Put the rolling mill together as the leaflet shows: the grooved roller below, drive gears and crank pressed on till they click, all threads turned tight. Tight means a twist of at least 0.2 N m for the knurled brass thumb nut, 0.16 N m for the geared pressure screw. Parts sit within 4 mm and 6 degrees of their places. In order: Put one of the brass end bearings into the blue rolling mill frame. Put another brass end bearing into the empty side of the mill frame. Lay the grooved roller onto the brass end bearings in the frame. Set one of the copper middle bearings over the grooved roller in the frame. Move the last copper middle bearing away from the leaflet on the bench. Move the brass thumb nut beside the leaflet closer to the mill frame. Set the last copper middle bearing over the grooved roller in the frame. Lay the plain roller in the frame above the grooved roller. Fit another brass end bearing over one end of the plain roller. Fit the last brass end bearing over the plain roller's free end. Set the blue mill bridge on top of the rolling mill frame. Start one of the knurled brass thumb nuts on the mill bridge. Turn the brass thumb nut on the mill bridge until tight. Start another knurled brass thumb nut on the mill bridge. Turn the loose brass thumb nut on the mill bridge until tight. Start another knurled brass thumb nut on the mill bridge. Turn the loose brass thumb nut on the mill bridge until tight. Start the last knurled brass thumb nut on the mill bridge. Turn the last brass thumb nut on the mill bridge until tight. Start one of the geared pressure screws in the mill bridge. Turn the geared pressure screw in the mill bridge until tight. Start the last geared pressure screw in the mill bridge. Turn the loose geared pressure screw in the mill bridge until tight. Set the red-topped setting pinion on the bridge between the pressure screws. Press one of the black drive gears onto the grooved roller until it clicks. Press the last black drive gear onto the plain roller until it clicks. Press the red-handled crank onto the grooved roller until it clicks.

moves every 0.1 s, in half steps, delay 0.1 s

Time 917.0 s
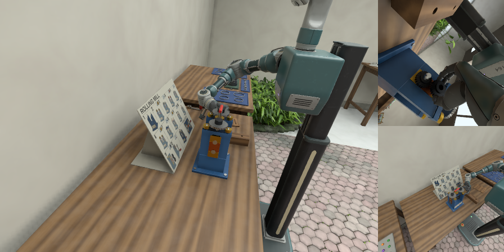C528 R545603459478500402596517479034t515522624i523572625m506571625r490543556l478542551e581568568

hold
hold
R499500493t502535488i498481495m500484494
R498500489t503537486i498480494m500482493
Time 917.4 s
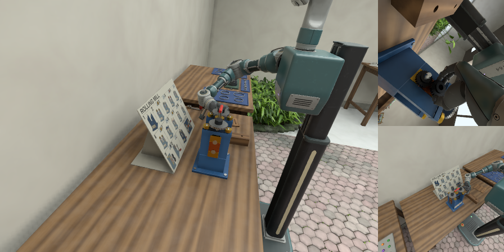C528 R545603459478500402596517479034t516522624i523572625m506571625r490543556l478542551e581569568

R498500486t503539485i498478494m500481493
R500498484
R500498484
R498498483
